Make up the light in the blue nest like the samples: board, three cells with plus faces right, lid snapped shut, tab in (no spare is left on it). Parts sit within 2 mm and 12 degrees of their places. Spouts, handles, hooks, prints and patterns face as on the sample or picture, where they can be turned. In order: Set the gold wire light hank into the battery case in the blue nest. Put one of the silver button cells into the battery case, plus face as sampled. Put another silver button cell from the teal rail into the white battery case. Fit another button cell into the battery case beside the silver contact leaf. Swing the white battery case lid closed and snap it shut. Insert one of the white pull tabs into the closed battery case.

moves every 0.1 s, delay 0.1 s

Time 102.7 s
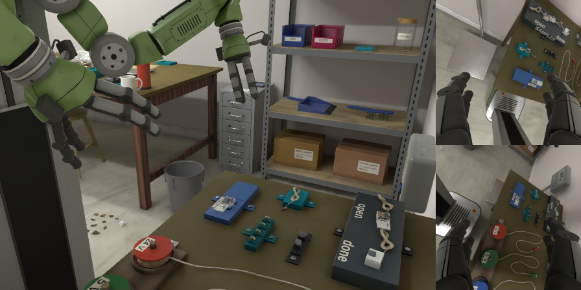C522 R459550381543579545590458487126t518426647i518574647m482574647r482426647e376534394 L520556471525592470486472405126t518574647i518426647m482426647r482574647e439529465

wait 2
Re500499500 Le503506501
hold
Re500499500 Le503506501
R499499500 L499499500
hold
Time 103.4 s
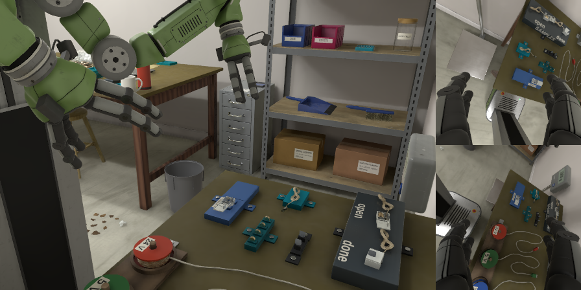C522 R460550381542579545590459487126t518426647i518574647m482574647r482426647e376533394 L520556471525592470486472405126t518574647i518426647m482426647r482574647e439531465

hold
hold
B500502500
B498509500
B494522500
B491535499
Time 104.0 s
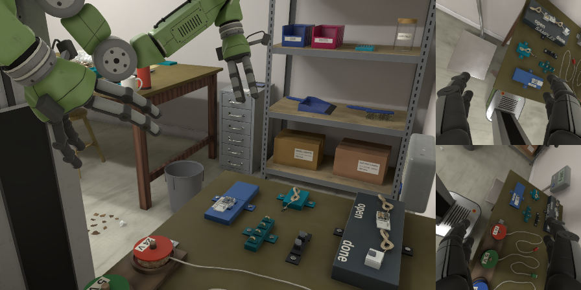C522 R460550382543578545590458487126t518426647i518574647m482574647r482426647e377533395 L520555472525592470486473405126t518574647i518426647m482426647r482574647e440531466

B488546499
B487553499
B486555500
B487553500
B488548499
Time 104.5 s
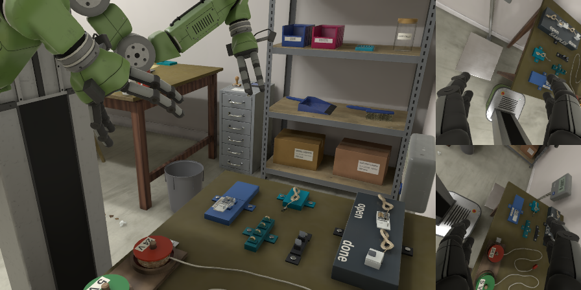C522 R467550407543579545590459487126t518426647i518574647m482574647r482426647e384533419 L528556497525592469486472405126t518574647i518426647m482426647r482574647e448531490

B491538499
B494525500
B497512500
hold
hold
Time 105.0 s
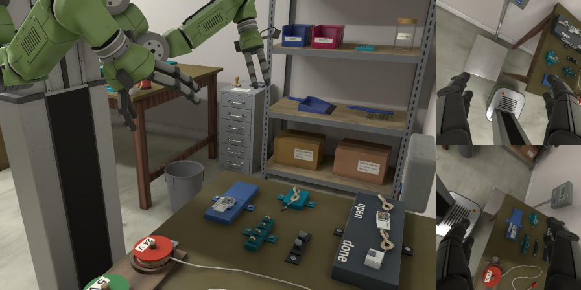C522 R473550425543579544590459487126t518426647i518574647m482574647r482426647e389533436 L533556514525592469486472405126t518574647i518426647m482426647r482574647e453531507

hold
hold
hold
hold
hold
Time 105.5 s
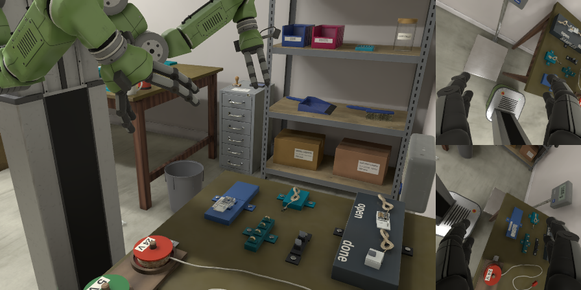C522 R472550423543578545590459487126t518426647i518574647m482574647r482426647e389533436 L533556513525592470485473405126t518574647i518426647m482426647r482574647e453531507

hold
hold
hold
hold
hold
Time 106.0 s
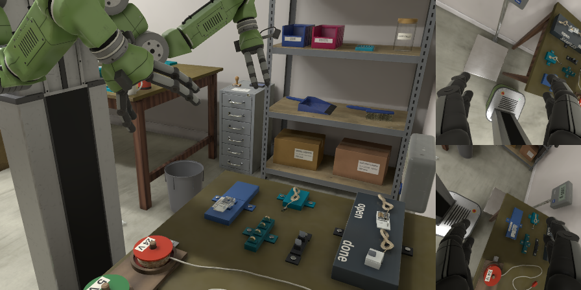C522 R472550423543579545590459487126t518426647i518574647m482574647r482426647e389533436 L533556513525592470486472405126t518574647i518426647m482426647r482574647e453531507

hold
hold
hold
hold
hold
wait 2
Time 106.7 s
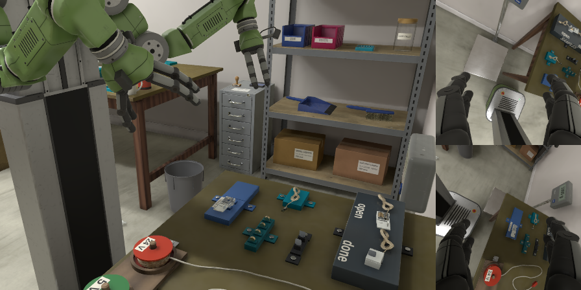C522 R472550423543579545590459487126t518426647i518574647m482574647r482426647e389533436 L533556513525592470486472405126t518574647i518426647m482426647r482574647e453531507

L501503493499504498500t500495500i500505500m500505500r500495500
L503506485497509496500t500490500i500510500m500510500r500490500
L505510477496513494500t500488500i500512500m500512500r500488500
L507512473495516493500t500490500i500511500m500511500r500489500
L507513471495517493500t500493500i500511500m500511500r500489500
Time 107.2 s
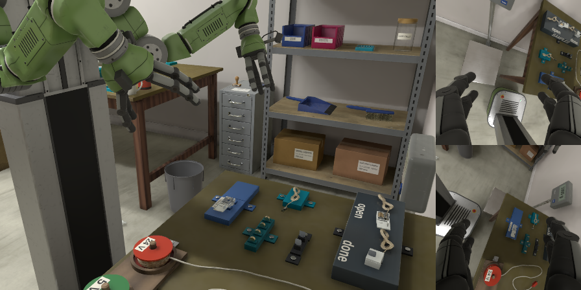C522 R472550423543579545590459487126t518426647i518574647m482574647r482426647e389533436 L535559506526589462470470409110t518563647i518437647m482437647r482563647e452534507

L507513470495517492500t500495500i500511500m500511500r500489500
L507513470495517492500t500495500i500511500m500511500r500489500
L506513471494517492500t500494499i500511499m500511499r500489499
L506513471494517492500t500493500i500511495m500511495r500489495
L506513471495517492500t500492500i500512490m500512490r500488490
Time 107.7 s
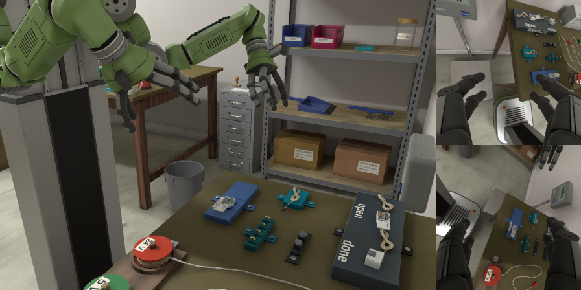C522 R472550423543579545590459487126t518426647i518574647m482574647r482426647e389533436 L538566489523581446440468427084t518553647i518454646m482454646r482546646e453539508

L506513471495518492500t500491499i500513485m500513485r500487485
L505513471494517493500t500491495i500511488m500511488r500489488
L505513472494517493500t500491492i500510493m500510493r500490493
L506513472495517492500t500491489i500510498m500510498r500490498
L506513472495517492500t500488489i500511500m500511500r500489500
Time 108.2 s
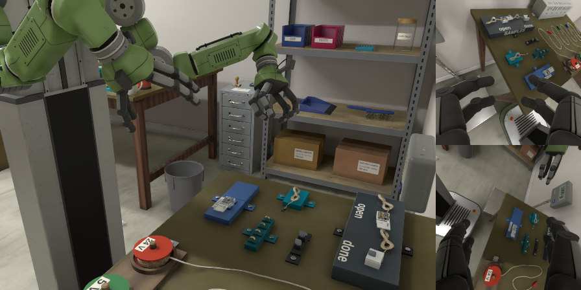C522 R472550423543579545590459487126t518426647i518574647m482574647r482426647e389533436 L542573473513573433416472454051t518539641i518472631m482472631r482528631e457542509

L505513472494517492500t500490492i500505500m500505500r500495500
L505513472494517492500t500492496i500505500m500505500r500495500
L505513473495517492500t500493499
L505513473495517492500t500493500
L505514473495517493500t500495499
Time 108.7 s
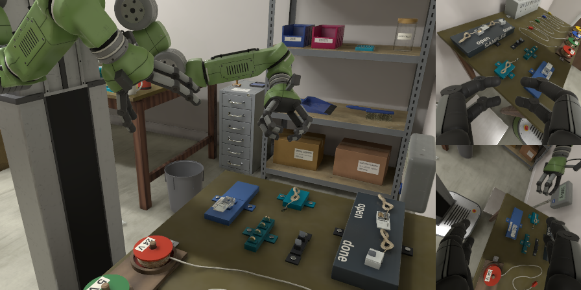C522 R472550423543579545590459487126t518426647i518574647m482574647r482426647e389533436 L544580458500565424403482485028t518524631i518481631m482481631r482519631e466544508

L505514473495517493500t500495499
L505513473495517492500t500499499i500503499m500503499r500497499
L505512474495516492500t500497498i500507497m500507497r500493497
L505512476495515493500t500499500i500501500m500501500r500499500
L504509481497511495500i500498501m500498501r500502501
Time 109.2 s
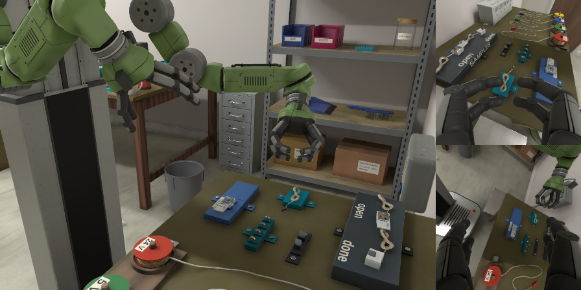C522 R473550423543579545590459487126t518426647i518574647m482574647r482426647e389533436 L547588443483559421402496518018t518519629i518485629m482485629r482515629e480543505

L502506487498506497500
L500503494
hold
hold
hold
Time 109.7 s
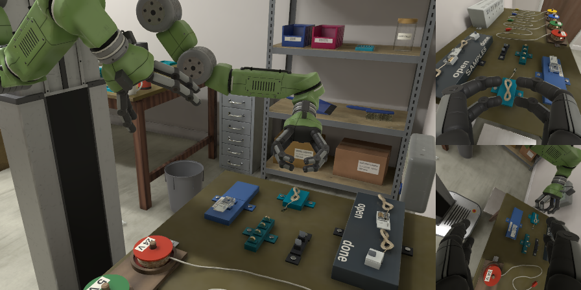C522 R473550423543579545590459487126t518426647i518574647m482574647r482426647e389533436 L548590438479557421403500526020t518518630i518482631m482482631r482518631e486542503

hold
hold
L498505493
L496511486
L493518480501499499500
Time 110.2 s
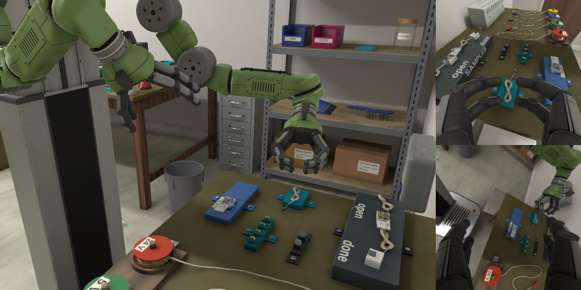C522 R473550423543579545590459487126t518426647i518574647m482574647r482426647e389533436 L547592436479557421403500526020t518518630i518482631m482482631r482518631e486542502

L493521478
L494519484
L497515493
L498509499
hold
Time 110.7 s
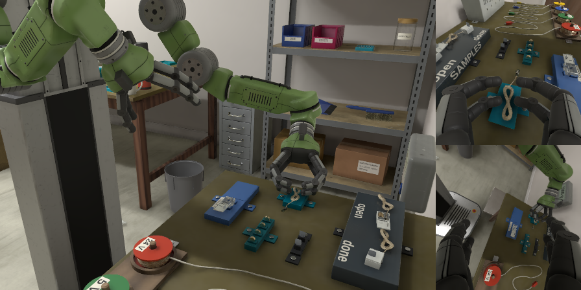C522 R473550423543579545590459487126t518426647i518574647m482574647r482426647e389533436 L545601429480558421403500525020t518518630i518482631m482482631r482518631e487542500

hold
hold
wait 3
L499498500
hold
L499499500
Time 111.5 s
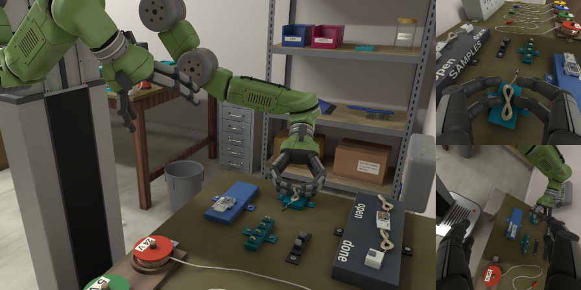C522 R473550423543579545590459487126t518426647i518574647m482574647r482426647e389533436 L545602429480558421403500525020t518518630i518482631m482482631r482518631e487542500

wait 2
Lt500494500i500505500m500505500r500495500
hold
Li500505500m500505500r500495500
Lt500497500i500505500m500500499r500500499
Lt500497500i500505500m500500499r500500499
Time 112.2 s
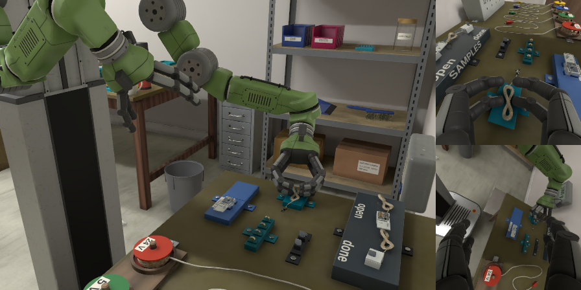C522 R473550423543579545590459487126t518426647i518574647m482574647r482426647e389533436 L545601429480558421403500525011t518513630i518487631m482485631r482515631e487542500

Li500505500
Lt500497500i500505500
Lt500497500i500505500
Lt500496500
hold
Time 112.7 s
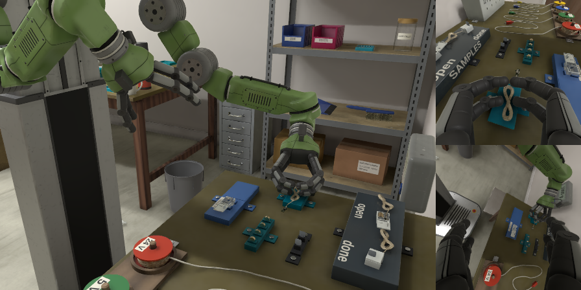C522 R473550423543579545590459487126t518426647i518574647m482574647r482426647e389533436 L545601429480558421403500525000t518509630i518493631m482485631r482515631e487542500

Lt500496500
Lt500500499i500503498m500502499r500498499
Lt500500498i500505497m500504498r500496498
Lt500499498
L499495500m500504499r500496499
L499488500i500504498
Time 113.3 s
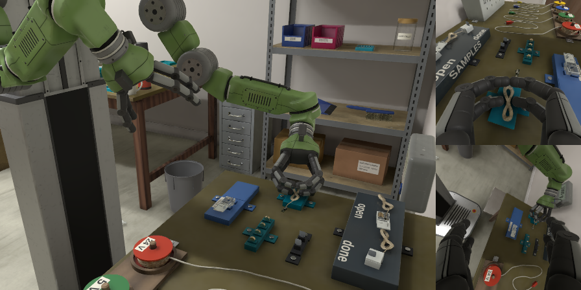C522 R473550423543579545590459487126t518426647i518574647m482574647r482426647e389533436 L545601429480558421403500525000t518508630i518495631m482486630r482514630e487542500

L492486502
L478489504500498500500
L465493505500496500500
L457496507499496500500
L453499508499496500500t500499499i500503498
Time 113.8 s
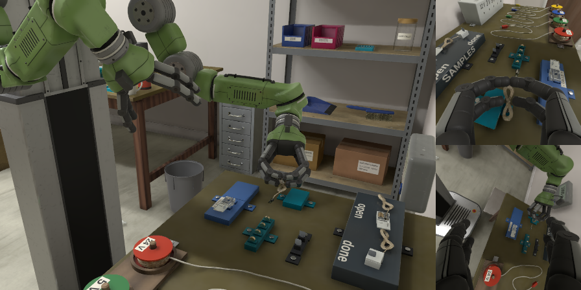C522 R473550423543579545590459487126t518426647i518574647m482574647r482426647e389533436 L535596430483558421402500521000t518508630i518495631m482486631r482514631e476545503

L453500507499496500500
L459501506500496500500
L470504505500497500500
L482504503
hold
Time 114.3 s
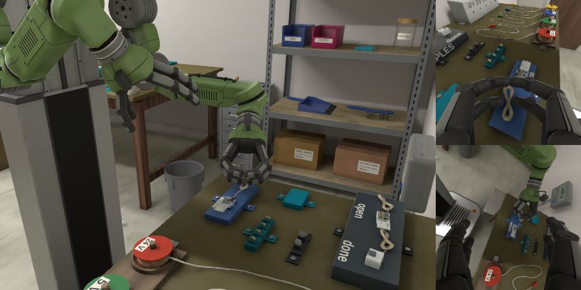C522 R472550423543579545590459487126t518426647i518574647m482574647r482426647e389533436 L515597434489558420401501514000t518508630i518496630m482486631r482514631e452547510

hold
hold
hold
hold
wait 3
Lt500499499
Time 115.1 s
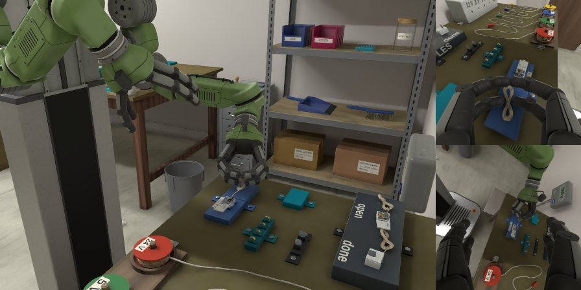C522 R472550423543579545590459487126t518426647i518574647m482574647r482426647e389533436 L514597434489558419401501514000t518508630i518496630m482486631r482514631e451546511

Li500502498
hold
L500502500498500501500
L500504500497501502500
L500505501
L500504501499501500500
L500502500
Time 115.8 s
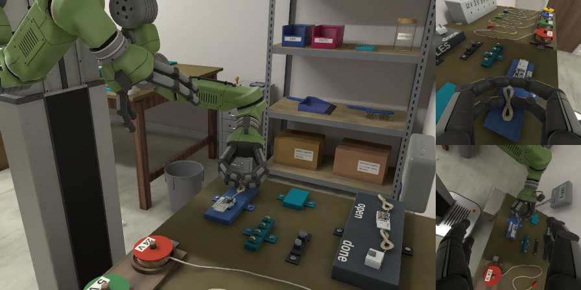C522 R472550423543579545590459487126t518426647i518574647m482574647r482426647e389533436 L515599434487556418401499515000t518508630i518495630m482486631r482514631e452547510

L501500499
L501501499
L500502500
L499504501
L499504501
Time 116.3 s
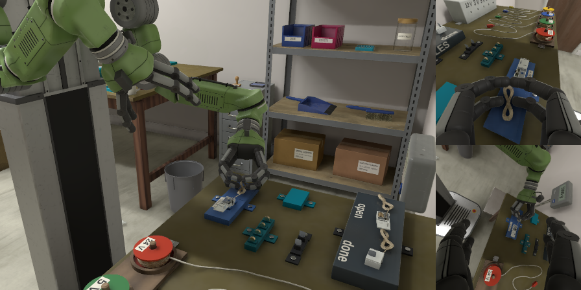C522 R472550423543579545590459487126t518426647i518574647m482574647r482426647e389533436 L515600434487555418401500516000t518508630i518495630m482486631r482514631e453547510

L499503500
hold
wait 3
L500501501
hold
hold
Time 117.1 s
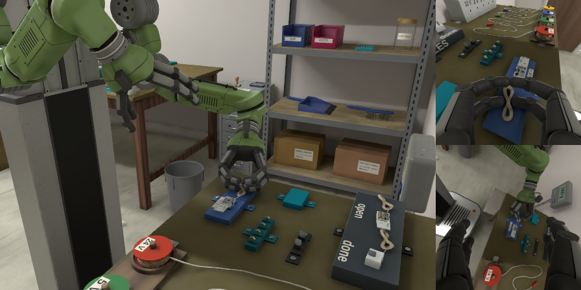C522 R472550423543579545590459487126t518426647i518574647m482574647r482426647e389533436 L515601434487555418401500516000t518508630i518495630m482486631r482514631e453547510

L499501500
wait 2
R500497500499500499500 Li500501499m500503499r500497499
R500493500499499498500 L499499500t500504500i500495500m500500499r500500499
R500489500498499497500 L499491500t500509501i500488501m500497500r500502500
R499485500497499496500 L499483499500499500500t500510501i500487501m500496500r500504500
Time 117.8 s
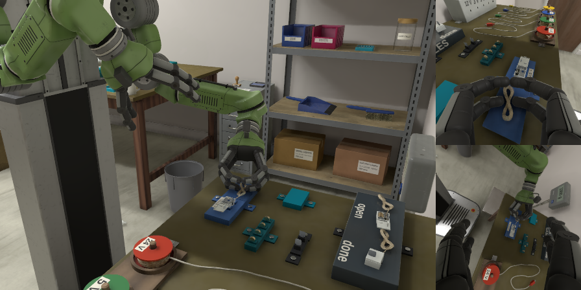C522 R473548423544578544589457488126t518426647i518574647m482574647r482426647e389533436 L515601434487556418401500516001t518510630i518493630m482485630r482515630e453547510

R499480501496498495500 L500484496497494499500
R499479501496497495500 L499491493495488499500i500495500
R499480501496498495500 L499495492494484499500
R499482501497498495500 L499496491493483499500t500499500
R499487501498499496500 L500497491493483499500t500499500
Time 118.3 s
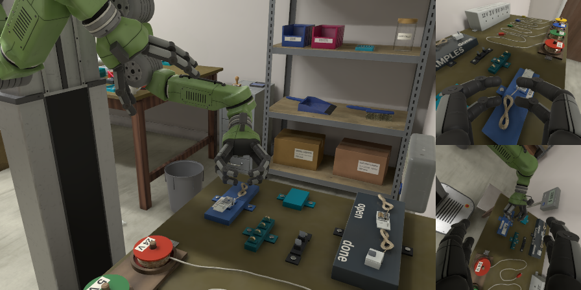C522 R473538423549577540585448494126t518426647i518574647m482574647r482426647e389531436 L515595431503550413400501498022t518519631i518482631m482482631r482518631e446546513

R499492501498499498500 L500497491493483498500
R500496500 L500498491493482498500
R500498500 L500498491493482499500
L499498491493483499500
L499498492494483499500
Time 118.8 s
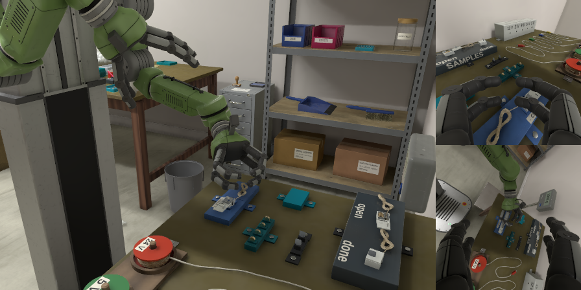C522 R472535423551577539584446497126t518426647i518574647m482574647r482426647e389530436 L516593425531539413406501467021t518518631i518481631m482482631r482518631e438544522

L500500494496486499500i500501500
L500499495498490499500
L500501497500492500500
L500502497501492500500
L500498495499493500500
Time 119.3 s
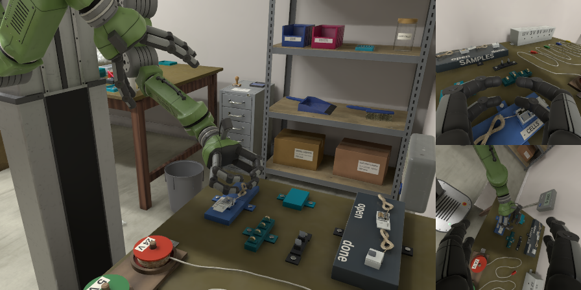C522 R472535423551577539584446497126t518426647i518574647m482574647r482426647e389530436 L517594423549535420415500448020t518518631i518482631m482482631r482518631e441543528

L500497493498494500500
L500498494500494500500
L499495495501494499500
L500494496500494500500
L500496496500494500500
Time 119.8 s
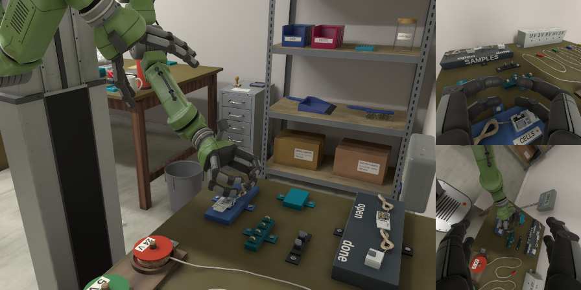C522 R472535423551577539584446497126t518426647i518574647m482574647r482426647e389530436 L516592420558535426421500438020t518518631i518482631m482482631r482518631e449528523

L501498495501492501500
L502498494504488504500
L502498493506486507500
L501499493507485509500e510483477
L501500492507485509500e507494481
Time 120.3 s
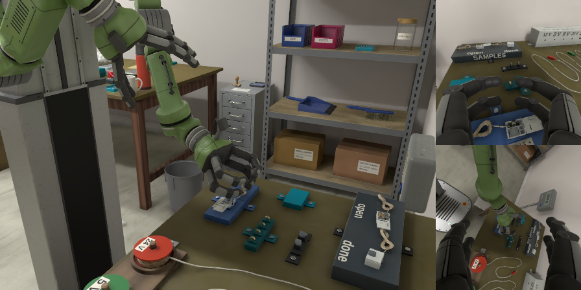C522 R472535423551577539584446497126t518426647i518574647m482574647r482426647e389530436 L518591418568543441435499424020t518518631i518482631m482482631r482518631e455517513

L500500493507486509500e505498481
L500499493506488508500e504498481
L499499493504492505500e503501485
Re500500500 L499499493503496503500e502502490
hold
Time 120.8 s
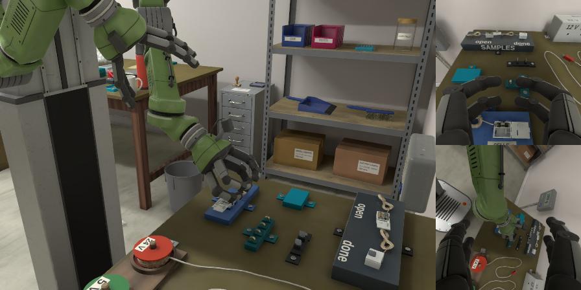C522 R472535423551577539584446497126t518426647i518574647m482574647r482426647e389530436 L518592415572556460452500412020t518518631i518482631m482482631r482518631e458516504

hold
hold
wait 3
R499500501
hold
hold
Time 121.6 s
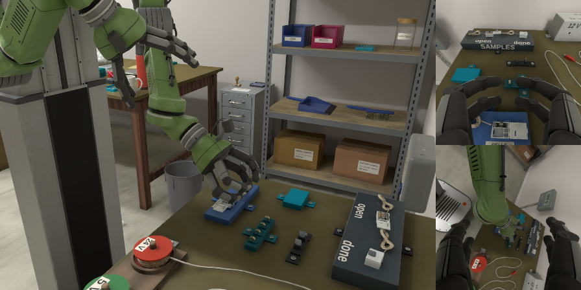C522 R472535423551577539584446497126t518426647i518574647m482574647r482426647e389530436 L518592414572558461452500412020t518518631i518482631m482482631r482518631e458516503

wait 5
L510503494t500499500i500501500m500501500r500499500
L520507488t500495500i500505500m500505500r500495500
L527512484
L528516483t500496500i500505500m500505500r500495500
L519516488t500501499i500502499m500501499r500498499
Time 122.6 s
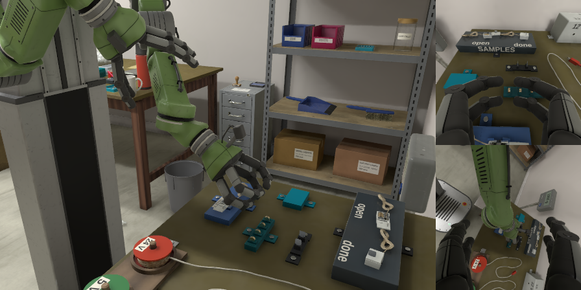C522 R472535424551577539584446497126t518426647i518574647m482574647r482426647e389530436 L525595409572557461453500412013t518514631i518486631m482485631r482515631e461519497

L507514496t500498498i500505497m500505497r500495497
L500508501t500501500i500501500m500501500r500499500
Lt500498499i500505498m500505498r500495498
Lt500495498i500508497m500508497r500492497
Lt500493497i500510495m500510495r500490495
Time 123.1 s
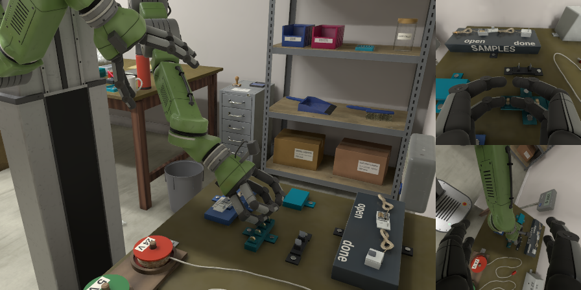C522 R472535423551577539584446497126t518426647i518574647m482574647r482426647e389530436 L530600406572557461452500412008t518513630i518490629m482489629r482511629e463522492

Lt500499501i500499502m500498502r500502502
Lt500498503i500501504
Lt500498502
Lt500496501i500502501m500498501r500502501
L500498500t500499499i500501499m500501500r500499500
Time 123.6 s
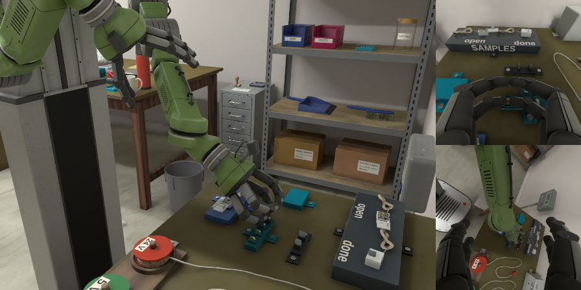C522 R472535423551577539584446497126t518426647i518574647m482574647r482426647e389530436 L530601406572558461452500412000t518508631i518495631m482490630r482510630e463522492

L500493500t500498498i500504497m500504499r500496499
L498487502
Re500499500 L490486508i500504498e493497515
L480488516e489498523
L468493525e486503534
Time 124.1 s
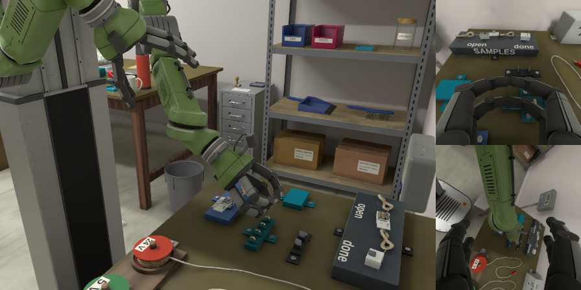C522 R472535423551577539584446497126t518426647i518574647m482574647r482426647e389530436 L528596407572558461452500412000t518508630i518495630m482493629r482507629e462521495

R499499501500500499500 L462497530t500498499
L467500526
R500499501 L478499516
L489500508
L496501502500499500500i500503499
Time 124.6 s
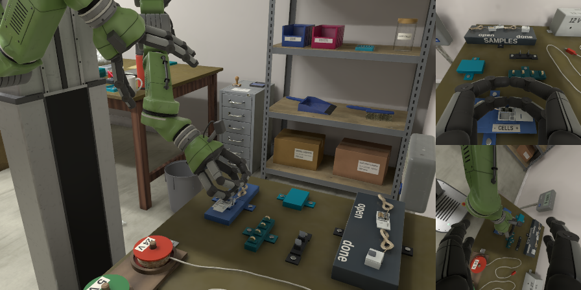C522 R472535424551576539584445497126t518426647i518574647m482574647r482426647e389530436 L513594420572557461452500412000t518508630i518495630m482493629r482507629e457520510

hold
L500500500
hold
hold
hold
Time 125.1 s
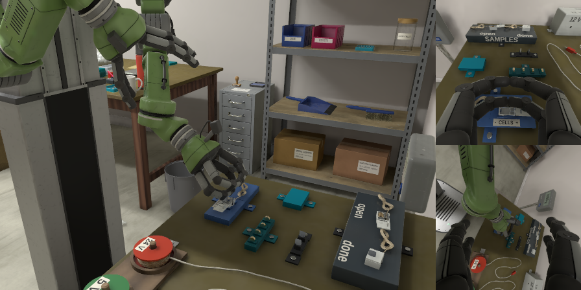C522 R472535424551576539584446497126t518426647i518574647m482574647r482426647e389530436 L512595420572557461453500412000t518508630i518495631m482493629r482507629e457520510

Lt500499499i500502498
hold
L501500499
L507500495t500500499i500500499m500500499r500501500
L516501488t500502500i500496500m500498501r500503501
L526502480t500504500i500493500m500496501r500504501
L533503475i500493501r500504501
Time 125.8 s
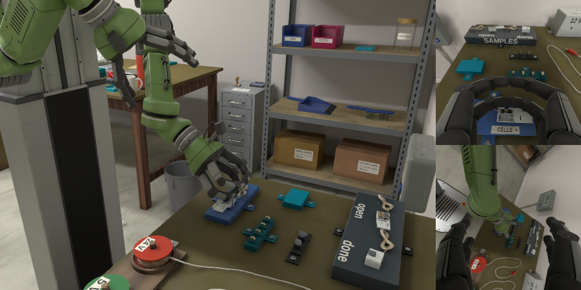C522 R472535424551576539584445497126t518426647i518574647m482574647r482426647e389530436 L515595418572557461453500412000t518509630i518494630m482492629r482508630e457521508

L533505475m500497501
L528508479
L517510488i500500501
L506510496i500501500
L499507501i500501500
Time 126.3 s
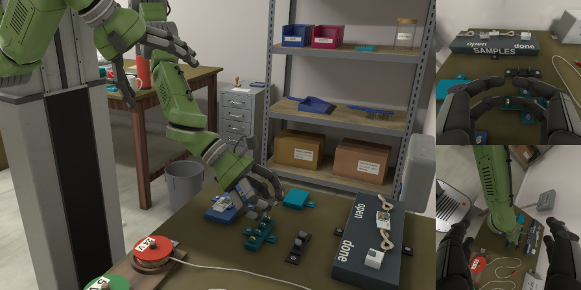C522 R473535423551576539584446496126t518426647i518574647m482574647r482426647e389530436 L530598406572557462453500412009t518512630i518487631m482489631r482512631e462525494

hold
L499500501
hold
Lt500498501i500503500m500502500r500498500
Lt500495501i500505500m500505500r500495500
